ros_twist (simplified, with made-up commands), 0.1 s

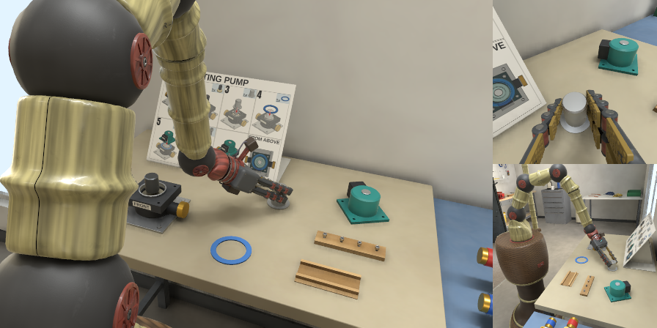R 702 163 47, 77 -32 -55, -38 -92 0, 40. Base. Camera -78 -266 618, 72 49 -49, 58 -81 4

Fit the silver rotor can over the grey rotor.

twist: {linear: {x: -0.004, y: 0.002, z: 0.059}, angular: {x: 0.00, y: 0.00, z: 0.00}}
gripper: {position: 0.030}
cmd_vel: {linear: {x: 0.000, y: 0.000}, angular: {z: 0.00}}
